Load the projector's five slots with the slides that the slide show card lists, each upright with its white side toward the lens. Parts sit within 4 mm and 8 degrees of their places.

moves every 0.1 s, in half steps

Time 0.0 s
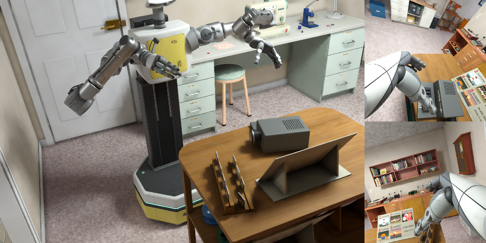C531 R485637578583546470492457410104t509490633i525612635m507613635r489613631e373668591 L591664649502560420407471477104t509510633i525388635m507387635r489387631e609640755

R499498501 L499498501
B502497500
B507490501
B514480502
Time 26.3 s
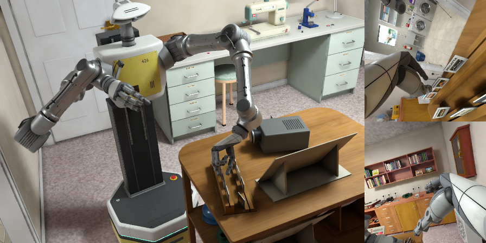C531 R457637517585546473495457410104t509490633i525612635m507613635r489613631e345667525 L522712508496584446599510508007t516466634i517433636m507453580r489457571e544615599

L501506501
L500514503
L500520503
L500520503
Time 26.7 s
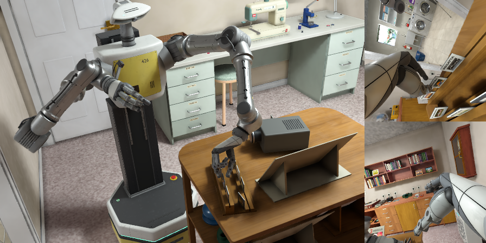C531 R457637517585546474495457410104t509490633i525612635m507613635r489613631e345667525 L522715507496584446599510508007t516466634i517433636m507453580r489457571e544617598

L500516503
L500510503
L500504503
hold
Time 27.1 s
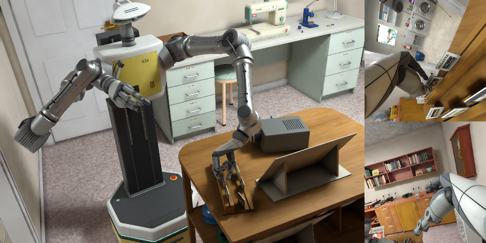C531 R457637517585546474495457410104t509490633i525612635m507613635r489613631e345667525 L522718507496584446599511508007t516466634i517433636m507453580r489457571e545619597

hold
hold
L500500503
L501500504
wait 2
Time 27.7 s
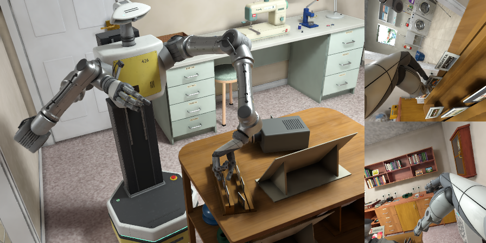C531 R457637517585546474495457410104t509490633i525612635m507613635r489613631e345667525 L522718508496584446599511508007t516466634i517433636m507453580r489457571e545619597

hold
Lt501496500i501504500
Lt501494500i501506500
Li500506500
Lt501495500i500506500
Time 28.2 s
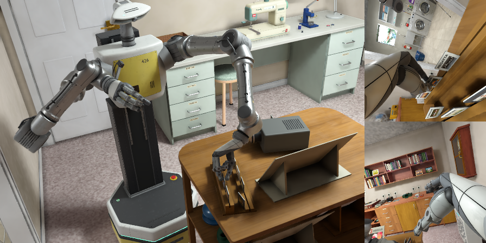C531 R457637517585546474495457410104t509490633i525612635m507613635r489613631e345667525 L522718508496584446599511508000t517460635i517439636m507453580r489457571e545619597

Lt501495500i501506500
Lt501495500i501505500
L500488503t500499499
L500472503t501495498i501507498m500500499r500500499
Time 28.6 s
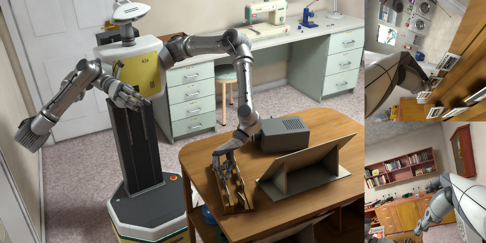C531 R457637517585546474495457410104t509490633i525612635m507613635r489613631e345667525 L522717508496584446599511508000t517459635i518442636m507453580r489457571e545619598

L499454504500492500500t501490496i502511496m500500496r500500497
L497438503500478500500t501487496i502512495
L496430504500468500500t501488496m500500497r500500497
L497428506500464500500t501488496i501512496m500500497r500500497
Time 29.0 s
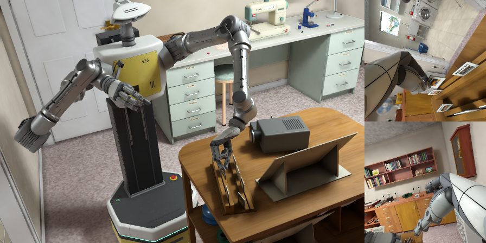C531 R457637517585546474495457410104t509490633i525612635m507613635r489613631e345667525 L522704508506584446596511526000t517457634i518443636m507453576r489456567e544607602

L502432510500462500500t501488496m500500497r500500497
L506440517500462500500t501489496m500500497r500499497
L512450525500464500500t501488496m500500497r500499497
L518460537500464500500
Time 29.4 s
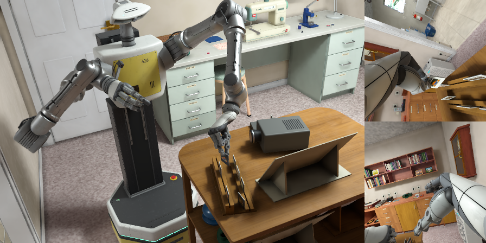C531 R457637517585546474495457410104t509490633i525612635m507613635r489613631e345667525 L525692512521584449584511552000t517458634i518443636m507453572r489455563e542593610

L523472545500462500500t501488496m500500497r500499497
L529482553500462500500
L531490560500464500500t501488496m500499497r500499498
L532496565500464500500
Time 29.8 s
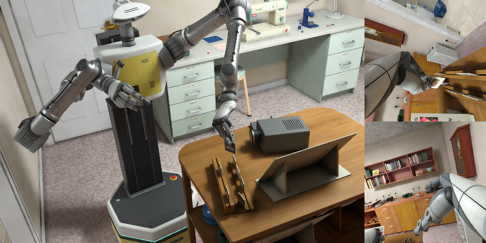C531 R457637517585546474495457410104t509490633i525612635m507613635r489613631e345668525 L531688524534584457566511574000t517458634i518443636m507452568r489454561e547587622

L535498565501464499500
L535498565501462499500
L535498565500462500500
L535498565500462500500
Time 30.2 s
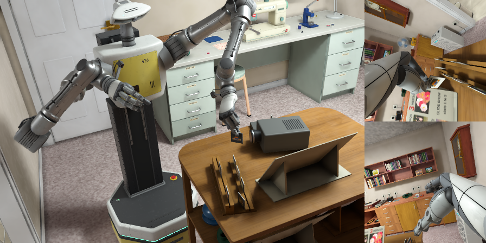C531 R457637517585546474495457410104t509490633i525612635m507613635r489613631e345668525 L540688539545584469542511590000t517458634i518443636m507452568r489454560e556589634

L535498565501462499500
L535498565501462499500
L535498565500462500500
L536498563500462500500
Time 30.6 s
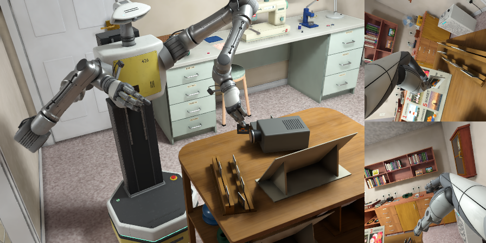C531 R457637517585546474495457410104t509490633i525612635m507613635r489613631e345668525 L548688553552584483515511598000t517458634i518443636m507452568r489454560e560591643

L536498563501462499500
L535498562501462499500
L535498559501462499500e517518525
L536498560501462499500e519522524
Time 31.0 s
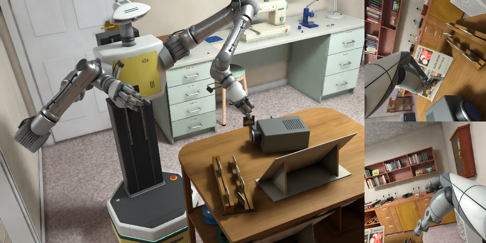C531 R457637517585546474495457410104t509490633i525612635m507613635r489613631e345668525 L557688568555584498486511598000t517458634i518443636m507452568r489454560e563593651

L536500560501462499500
L536498560501462499500
L535498559501462499500
L535498559501462499500
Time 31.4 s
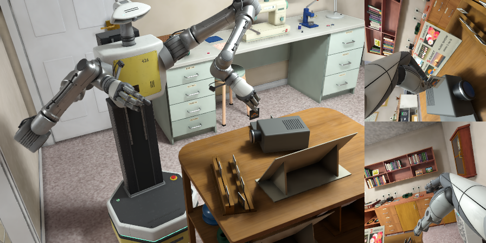C531 R457637517585546474495457410104t509490633i525612635m507613635r489613631e345667525 L565687582553584514459511590000t517458634i518443636m507452568r489454560e565595656

L536500557500462500500
L538500559500462500500
L538500559501462499500e512520522
L536498560503462500500e512522525
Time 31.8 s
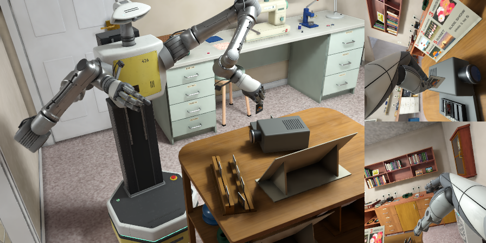C531 R457637518585546474495457410104t509490633i525612635m507613635r489613631e345668525 L572688595546584528435511575000t517458634i518443636m507452568r489454560e568598663

L539498560501462499500
L539498560501462499500
L538500559500462500500
L535502556500462500500
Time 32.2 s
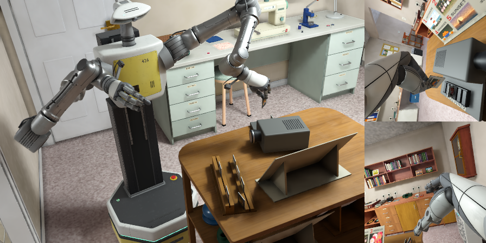C531 R457637518585546474495457410104t509490633i525612635m507613635r489613631e345668525 L581688609536584540416510553000t517458634i518443636m507452568r489454560e569601671

L533508552501462499500
L530518546501462499500
L526528536501462499500
L519536527501462499500
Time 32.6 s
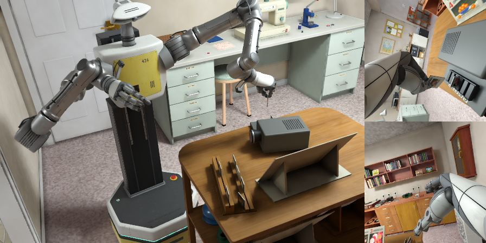C531 R457637518585546473495457410104t509490633i525612635m507613635r489613631e345668525 L587693619523584550404511527000t517458634i518443636m507452568r489454560e571605671

L513544518500462500500
L507554513500462500500e508518440
L504558507500466500500
L501556501500472500500
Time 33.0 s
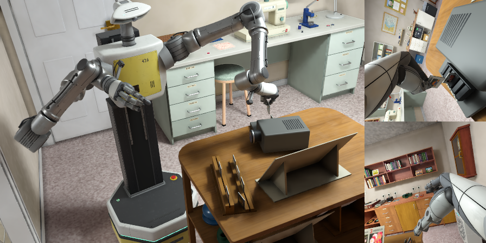C531 R457637517585546473495457410104t509490633i525612635m507613635r489613631e345667525 L588705621508584554401510500000t517458634i518443636m507452568r489454560e572609660

L500552500500480500500
L499544501
L499528501
L499510501
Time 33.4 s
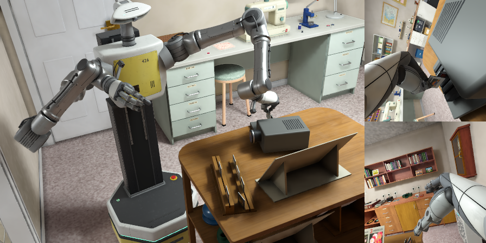C531 R457637518585546474495457410104t509490633i525612635m507613635r489613631e345667525 L588714621505583555401510493000t517458634i518443636m507452568r489454560e573614654

hold
hold
hold
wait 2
L497496500
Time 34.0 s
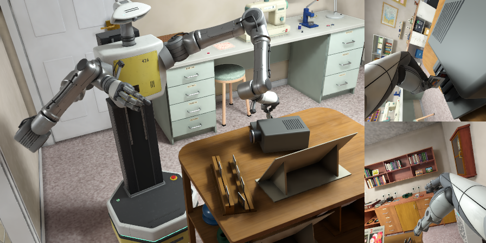C531 R457637518585546473495457410104t509490633i525612635m507613635r489613631e345667525 L588714621505584555401510494000t517458634i518443636m507452568r489454560e574614654

hold
hold
hold
L497502500499500499500
L496506499497502497500
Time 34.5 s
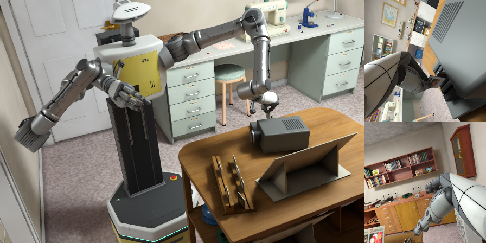C531 R457637518585546474495457410104t509490633i525612635m507613635r489613631e345667525 L588714620506584554401511494000t517458634i518443636m507452568r489454560e573615653

L496506499496502496500
L497508500
L499508501
L500510500
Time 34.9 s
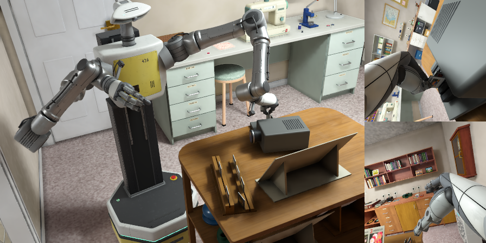C531 R457637518585546474495457410104t509490633i525612635m507613635r489613631e345667525 L588716620507585553401512494000t517458634i518443636m507452568r489454560e574616652

L499510501
L499508501
L499508501
L497510500
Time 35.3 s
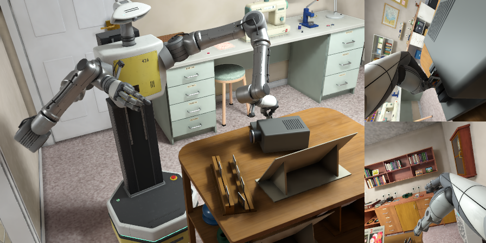C531 R457637518585546474495457410104t509490633i525612635m507613635r489613631e345667525 L588719620507585553401512494000t517458634i518443636m507452568r489454560e574617651

L497510500
L499508501
L499508501
L499510501
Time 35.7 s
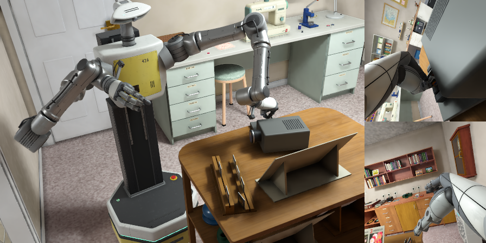C531 R457637518585546474495457410104t509490633i525612635m507613635r489613631e345667525 L588721620507585553401512494000t517458634i518443636m507452568r489454560e574618650

L499510501
hold
L499500501
hold
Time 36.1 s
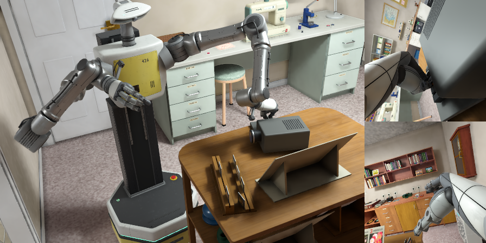C531 R457637518585546474495457410104t509490633i525612635m507613635r489613631e345667525 L588723620507585553401512494000t517458634i518443636m507452568r489454560e574619649

hold
Lt500503499i501500500
Lt500502499i501500500
Lt500502499i500501500
Lt499503499i499501500
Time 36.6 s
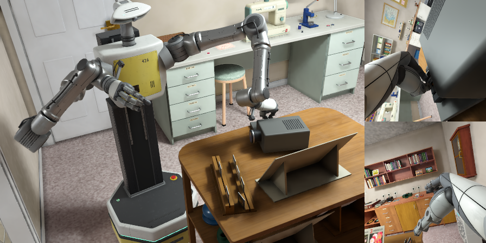C531 R457637518585546474495457410104t509490633i525612635m507613635r489613631e345667525 L588723620507585553401512494000t517461634i518443636m507452568r489454560e574619649

Lt499504500
Lt499507501
Lt499507501
hold
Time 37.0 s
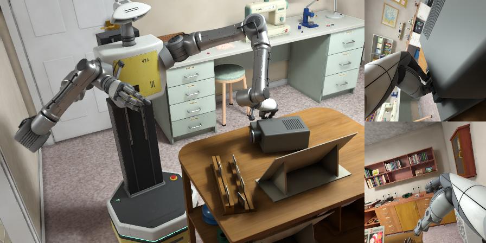C531 R457637518585546474495457410104t509490633i525612635m507613635r489613631e345667525 L588723620507585553401512494004t516467634i518443636m507452568r489454560e574619649

hold
hold
L499484501t501493500i499494500m500501509r500502507
L497466503500504500500t500496500i498486499
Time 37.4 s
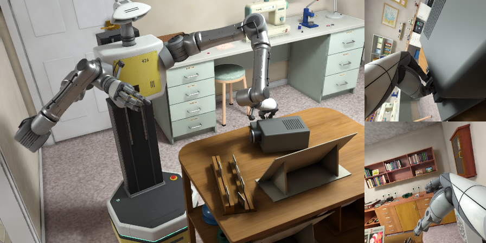C531 R457637517585546474495457410104t509490633i525612635m507613635r489613631e345667525 L588722620507585553401512494005t515468634i518442636m507452570r489455562e574619650

L496450501500514500500i499489499r500501506
L494442500500526500500i499495500m500500502r500500506
L491440494500534500500m500500502e491460536
L489444489501536499500i500501500m500500502e491466533
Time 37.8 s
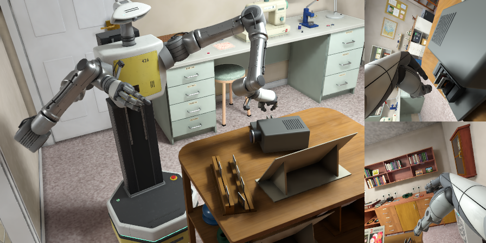C531 R457637518585546474495457410104t509490633i525612635m507613635r489613631e345667525 L587710619516585550401512512007t516465634i516432636m507453577r489456571e573611658

L481454476501536499500m500500502e498486528
L477466464500538500500m500500502e499496516
L472478454500538500500
L468488444500536500500
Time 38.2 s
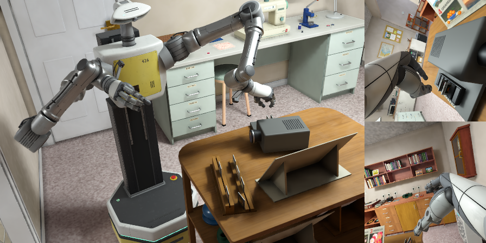C531 R457637518585546473495457410104t509490633i525612635m507613635r489613631e345668525 L583702611531584544409512539007t516466634i517433635m507453580r489456572e572608662

L464492437500536500500
L462496436500538500500
L462498438500538500500
L462498438500536500500
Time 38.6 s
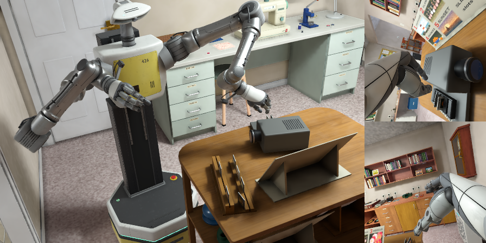C531 R457637517585546474495457410104t509490633i525612635m507613635r489613631e345668525 L576701596542584534424512564007t516466634i517433635m507453580r489456572e570606654

L465498438500536500500
L464498437499538501500
L464496437499538501500
L465496438499538501500
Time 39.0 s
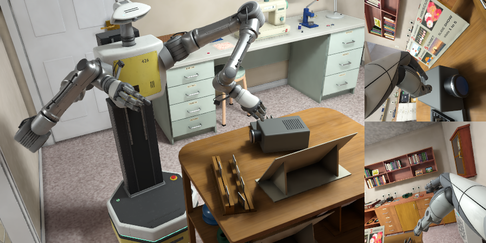C531 R457637517585546473495457410104t509490633i525612635m507613635r489613631e345668525 L568701581550584522445512583007t516466634i517433635m507453580r489456572e569605647

L465498438499538501500e491492475
L466498437499538501500
L466496437499538501500
L468496438499538501500
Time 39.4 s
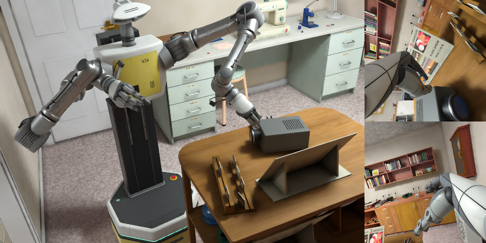C531 R457637517585546473495457410104t509490633i525612635m507613635r489613631e345667525 L561701566554584507471511595007t516466634i517433635m507453580r489456572e567604641

L468496438497538500500
L467498440499538501500
L469498442499536501500
L472498445499536501500
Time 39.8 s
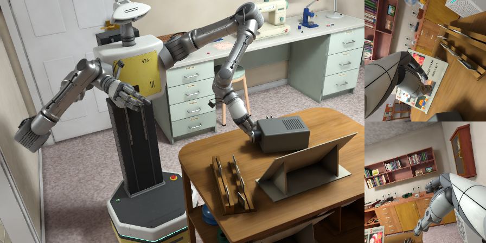C531 R457637517585546473495457410104t509490633i525612635m507613635r489613631e345667525 L554701552554584492498511599007t516466634i517433635m507453580r489456572e565604637

L472498445499538501500e491498478
L474498444497538500500
L474498444497538500500
L474498447499538501500
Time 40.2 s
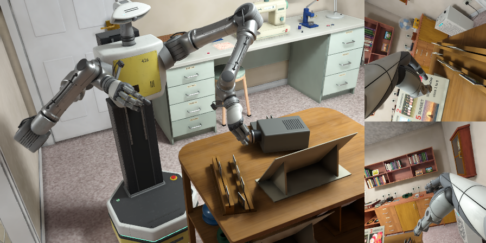C531 R457637517585546473495457410104t509490633i525612635m507613635r489613631e345667525 L547701539549584477527511596007t516466634i517433635m507453580r489456572e563604632

L474496447500538500500
L475498445499538501500
L475498445499538501500
L475498445499538501500
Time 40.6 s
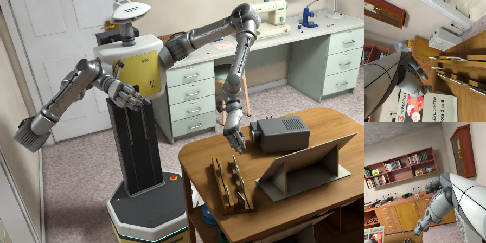C531 R457637517585546473495457410104t509490633i525612635m507613635r489613631e345667525 L541701526540584464553511584007t516466634i517433635m507453580r489456572e558602624

L474496444499536501500
L474498444500536500500
L474498444500538500500
L472498442500538500500
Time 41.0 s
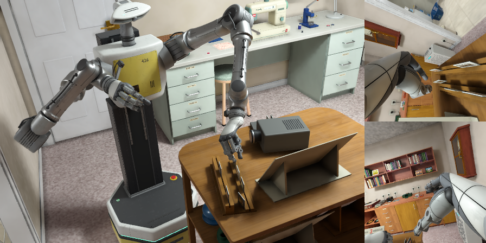C531 R457637517585546473495457410104t509490633i525612635m507613635r489613631e345667525 L535701512528584454575511565007t516466634i517433635m507453580r489456572e548599611

L474502441497536500500
L475508442497536500500
L477514449500538500500
L480520455500538500500
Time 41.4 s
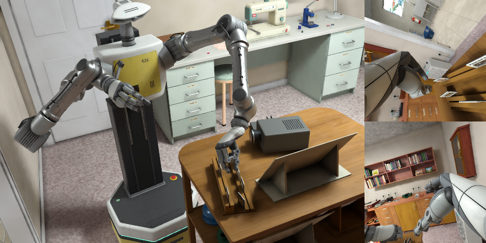C531 R457637517585546473495457410104t509490633i525612635m507613635r489613631e345667525 L528703499514584448591511541007t516466634i517433635m507453580r489456572e540606599

L482526461499536501500
L487530468497534500500
L491534475499532499500e470580454
L493530482500528500500e467578457
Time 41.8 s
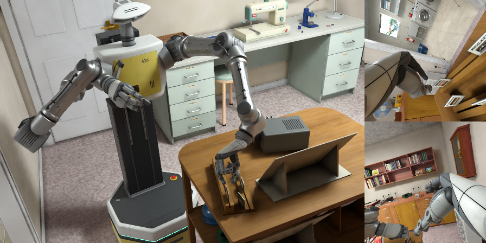C531 R457637517585546473495457410104t509490633i525612635m507613635r489613631e345667525 L525710491500584446598511515007t516466634i517433635m507453580r489456572e535622589

L494516492499516501500
L497504500
L501498504499500499500
hold
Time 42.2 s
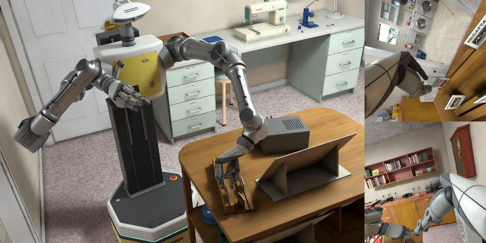C531 R457637517585546474495457410104t509490633i525612635m507613635r489613631e345667525 L524712489495584446599511508007t516466634i517433635m507453580r489456572e533627586

L500500503
L500506503
L501514504
L501518504
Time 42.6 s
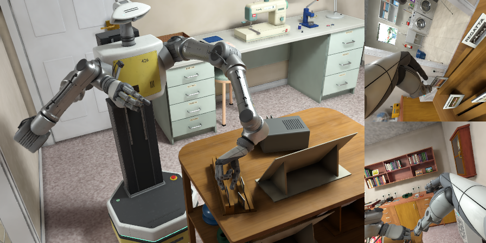C531 R457637517585546474495457410104t509490633i525612635m507613635r489613631e345667525 L524714489496584446599510508007t516466634i517433635m507453580r489456572e533628586

L500520503
L500516503
L499512504
hold
